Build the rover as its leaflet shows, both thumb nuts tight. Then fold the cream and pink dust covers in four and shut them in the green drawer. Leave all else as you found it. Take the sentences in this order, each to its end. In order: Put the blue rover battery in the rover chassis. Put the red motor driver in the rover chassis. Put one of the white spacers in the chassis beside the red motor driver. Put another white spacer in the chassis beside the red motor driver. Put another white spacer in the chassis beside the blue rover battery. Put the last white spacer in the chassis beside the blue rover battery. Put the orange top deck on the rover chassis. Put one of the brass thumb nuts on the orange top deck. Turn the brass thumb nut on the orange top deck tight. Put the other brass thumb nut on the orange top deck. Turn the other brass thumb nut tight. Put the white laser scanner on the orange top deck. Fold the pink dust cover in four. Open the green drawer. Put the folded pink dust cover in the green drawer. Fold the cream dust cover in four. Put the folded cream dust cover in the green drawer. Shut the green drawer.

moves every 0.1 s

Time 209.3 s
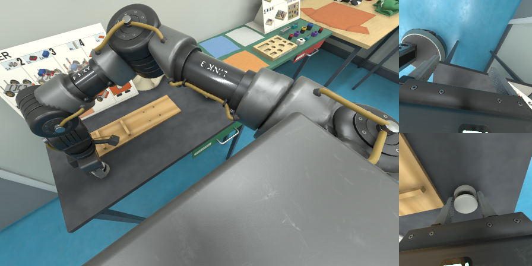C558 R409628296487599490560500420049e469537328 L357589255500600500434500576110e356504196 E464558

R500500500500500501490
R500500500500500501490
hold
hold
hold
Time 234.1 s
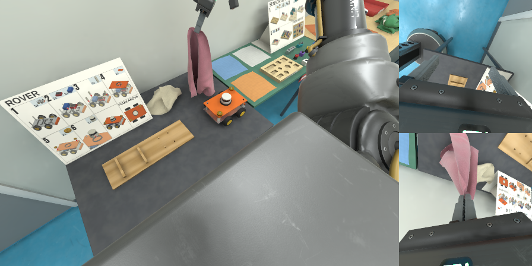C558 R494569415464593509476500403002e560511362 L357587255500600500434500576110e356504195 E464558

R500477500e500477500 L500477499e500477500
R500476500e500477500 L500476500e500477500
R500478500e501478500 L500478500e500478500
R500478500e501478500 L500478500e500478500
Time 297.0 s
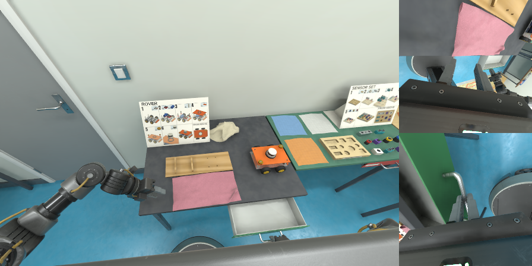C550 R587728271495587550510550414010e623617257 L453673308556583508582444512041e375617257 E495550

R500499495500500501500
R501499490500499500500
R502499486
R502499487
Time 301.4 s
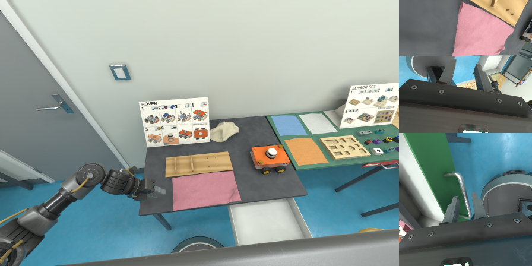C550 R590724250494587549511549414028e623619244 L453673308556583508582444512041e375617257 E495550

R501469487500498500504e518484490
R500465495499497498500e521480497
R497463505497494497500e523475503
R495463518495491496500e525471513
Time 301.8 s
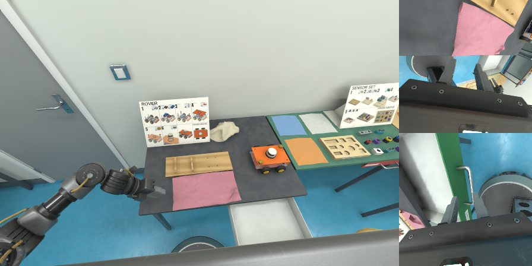C550 R589709249494589546518546413032e632610243 L453673308556583508582444512041e375618257 E495550

R494464527495489495505
R493465531494488494500
R493465531494487494500
R493464531494487495500
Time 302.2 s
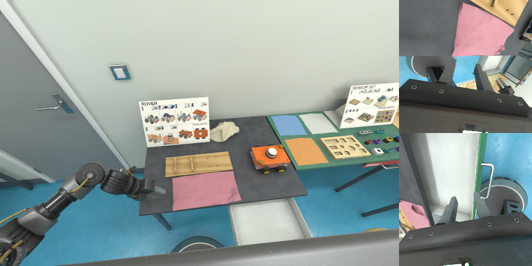C550 R587695261495593537537536414037e640598251 L453673308556583508582444512041e375617257 E495550

R493464531494488495504
R492466530493488495500
R490469530493488495500 L501500500
R488477529495489496500 L503501500500500501500
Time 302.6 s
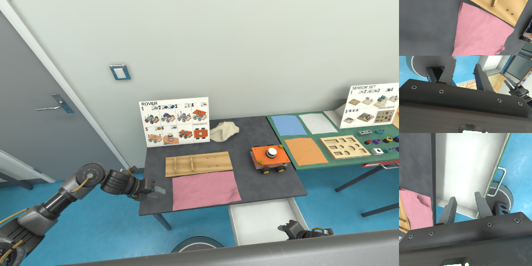C550 R583681273496596527553525419041e646584261 L453673308556583508582444512041e375618257 E495550

R486485527496489497500e496483539 L505501500500501502500e501498507
R483491527496489497500e486490551 L507502499500501503503e501497511
R479496530496489497503 L508503499500501504500e504498513
R476499533495488497500 L510504499500501505500e508500514
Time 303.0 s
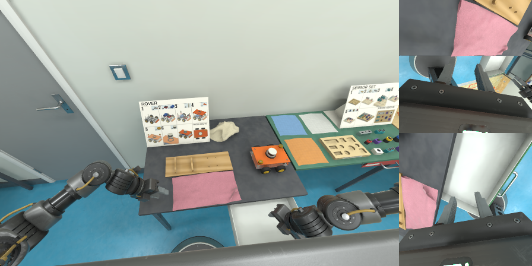C550 R576677284496597523565520427041e641580280 L456674308552585507584447511044e376617261 E495550

R474501536495487497500 L511504499499500506500e510499516
R474501538495487497500 L512504498499500506500e511499517
R473501537495487497500 L512504498499501506500e511499517
R471501537495486497503 L512504498500501506503e512499518
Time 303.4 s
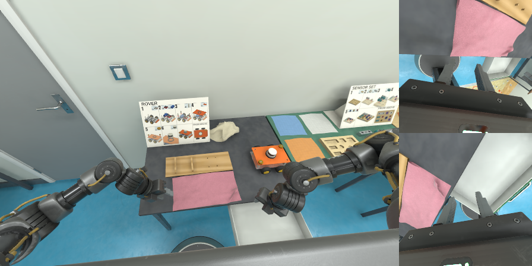C550 R566677298495599517578514439044e624578304 L461676307545589506588454511044e380617267 E495550

R470501537495486497500 L513504498500501506500e513499518
R470500537495487497500 L513504498499501506504e514499519
R471500537496487497500 L512504499499501505500e515498519
R471500536496486498503 L512504498499501506500e515498518
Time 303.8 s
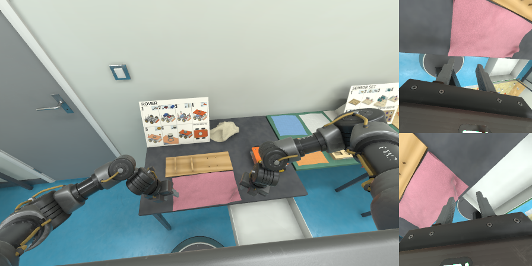C550 R552678316497600509590506458050e608575318 L466678307537593505592463510048e386616275 E495550

R471500536496486498500 L512504498500501506500e516497519
R471500536496487498500 L513503498500501506500e517496520
R470500536496487498500 L513504498500501506503e518494522
R469502533496487498500 L516506499500501506500e522493524
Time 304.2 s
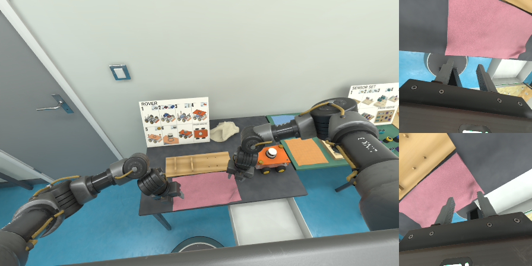C550 R541678329499600503596502473050e592573327 L471679306530595504595470509051e393615283 E495550

R466507528497487498500 L522509501501500507500e531495525
R464512521499488499500 L529512502501499508500
R462517514500488500500 L536515504502498509500
R462520510500489500500 L540516504503498510500
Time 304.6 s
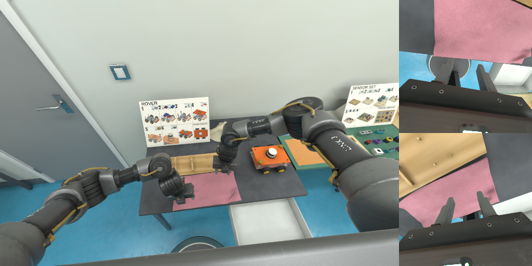C550 R525683339500600499600500493050e574575330 L484685307517598506598482510051e409614292 E495550

R460521509500489500500 L543517505504498510500
R460521509501490500500 L541517505504498510500
R461520509501490500500 L539516505504498509500
R465518508501491500500 L535514504504498508500
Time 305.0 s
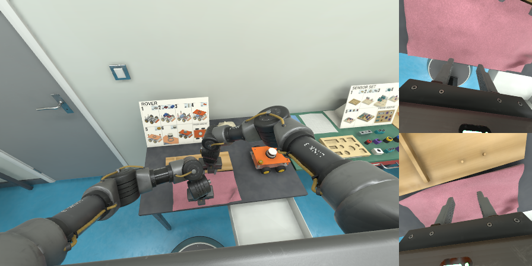C550 R508692343501600499600499508050e554582328 L501692309504599512599495512051e435615295 E495550

R474512506501493501500 L526511503503499506500
R484508503500496501500 L516506501502499504500
R493503502500498500500 L507502500
L503501500
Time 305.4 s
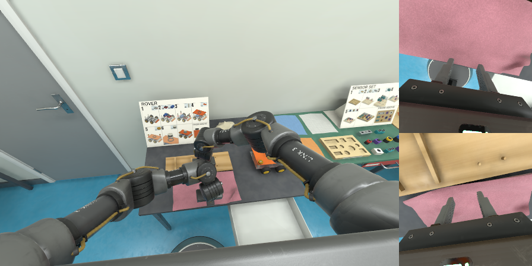C550 R502695344500600500599500513050e544585326 L507695310498599514599500513051e447615294 E495550

R500500500
L500500500
hold
hold
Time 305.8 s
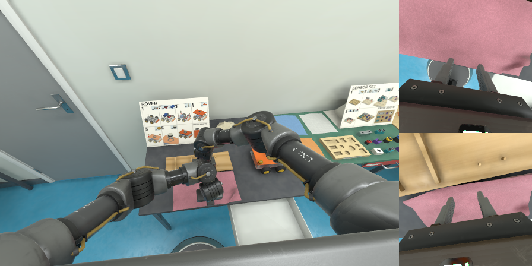C550 R502695344500600500599500514050e545585326 L507695310499599514599500513051e448615294 E495550

hold
hold
R500500499
hold
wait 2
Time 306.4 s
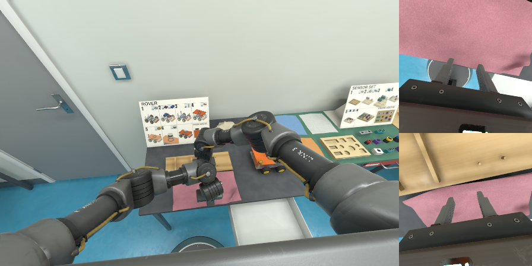C550 R502695344500600500599500514050e545585326 L507695310499599514599499513051e448615294 E495550

R501504500 L500504500
R500510501 L500510500
R500516501 L499516500
R499520501 L499520500e498508491
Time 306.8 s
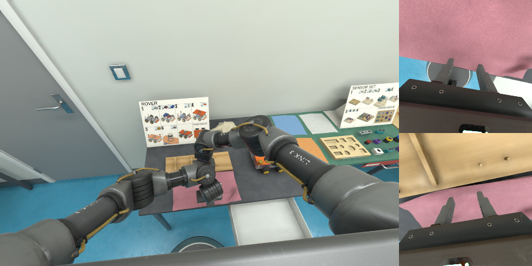C550 R503700344500600500599500513050e543588324 L507700310498599514599500513051e448615293 E495550

R500519500 L499519499
R500515500 L500515499
R500511500 L500511499
R500508500e499509494 L500508499
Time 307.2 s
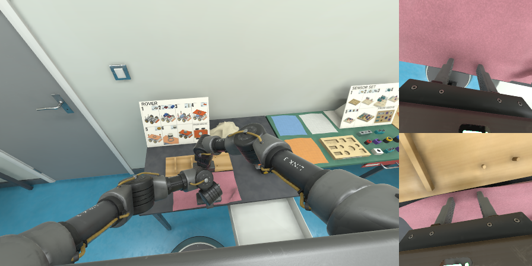C550 R503706344500600500599500513050e540593321 L507705310498599514599500513051e448618290 E495550

R500505500 L500505500
R501503500 L500503500
L500502500500500500497
R500502500 L500502500500500500509
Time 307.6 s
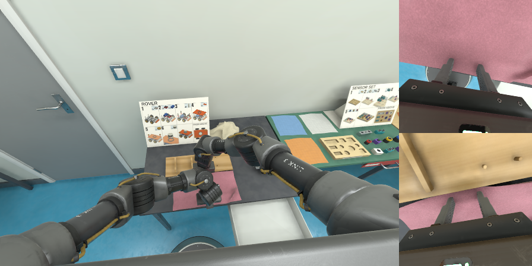C550 R503707344500600500599500513050e540595320 L507706310498599514599500513051e448618290 E495550

hold
hold
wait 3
R500502500500500500495 L500502500500500500495
hold
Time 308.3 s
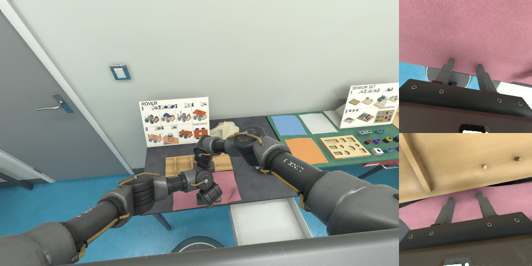C550 R502707344500600500599500513046e540595320 L507706310498599514599500513050e448618290 E495550

hold
hold
hold
hold
R501502500500500500495 L500502501500500499495
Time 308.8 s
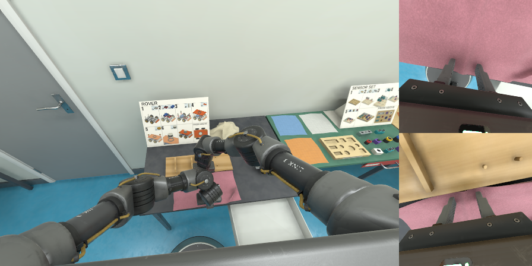C550 R502707344500600500599500513045e540595320 L507706310498599514599500513045e448618290 E495550

hold
hold
hold
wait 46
R500502500500500500494 L499502500500499500494
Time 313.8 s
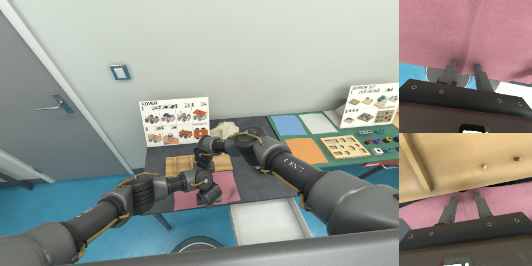C550 R503707344500600500599500513040e540595320 L507706310499599514599499513040e448618290 E495550

hold
L500502501500500500500
hold
hold
hold
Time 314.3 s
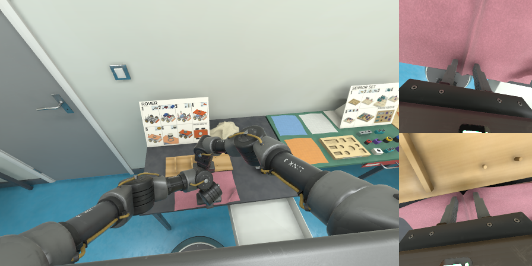C550 R502707344500600500599500513034e540595320 L507706310499599514599499513034e448618290 E495550

R500502500500500500495 L499502500500500500495
hold
hold
hold
R501502500500500500495 L500502500500500500495
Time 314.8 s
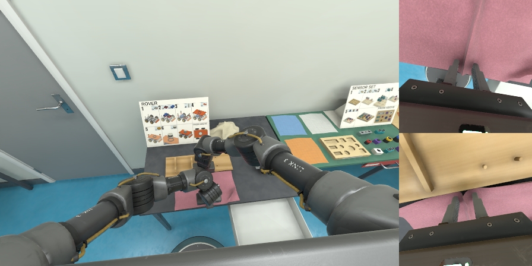C550 R502707344500600500599500513030e540595320 L507706310499599514599499513029e448618290 E495550

hold
hold
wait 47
R501502500500500500494 L499502500500500500494
hold
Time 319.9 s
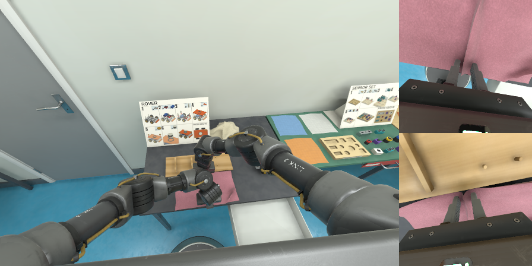C550 R503707344500600500599500513025e540595320 L507706310499599514599499513022e448618290 E495550

hold
hold
hold
hold
R500502500500500499495 L500502501500499500495
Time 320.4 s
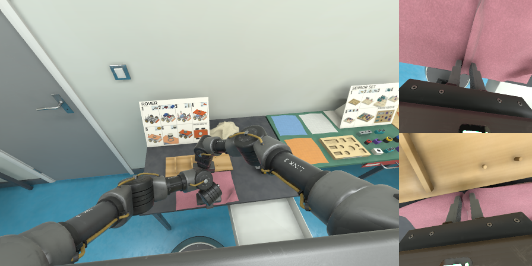C550 R503707344500600500599500513014e540595320 L507706310499599514599499513019e448618290 E495550

hold
hold
hold
R501502500500500500493 L499502500500500500493
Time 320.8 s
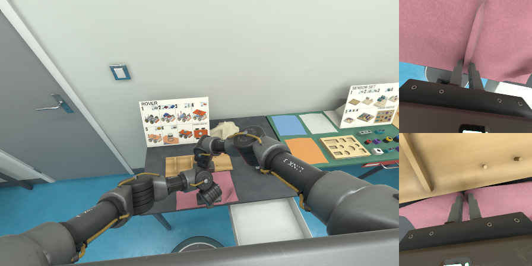C550 R502707344500600500599500513008e539595320 L507706310499599514599499514007e448618290 E495550

R501502500500500500493 L499502500500500500493
L499502500500500500495
R500502500
hold
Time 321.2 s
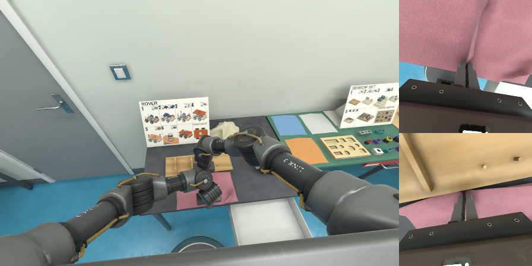C550 R503707344500600500599500513005e540595320 L507706310499599514599499513003e447618290 E495550

hold
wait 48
R500499500 L499499500
R500495500 L499495500500500498500
R500488500500500500495 L500488500500500496500
